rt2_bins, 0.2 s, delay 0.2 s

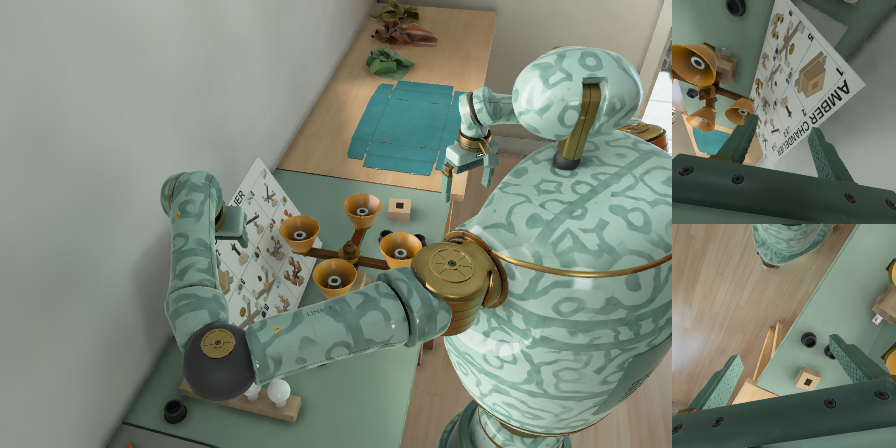R 373 -198 228, 0 0 -100, 19 98 0, 106. L 481 365 325, 35 -33 -88, 68 73 -1, 62. Base. Camera -279 684 1047, 60 -46 -66, -63 -78 -3

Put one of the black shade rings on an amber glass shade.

0 163 146 126 126 117 180 77 128 128 128 128 128 128 110 128 128 128
